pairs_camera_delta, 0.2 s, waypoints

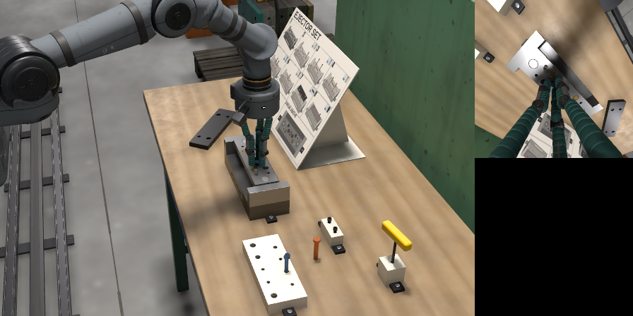R 48 3 1539, 2 83 56, -97 16 -20, 13. Base. Camera 966, -2 -83 -56

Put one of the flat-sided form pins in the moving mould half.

grip=+10 | base forward=+0 left=+0 turn_left=+0.0
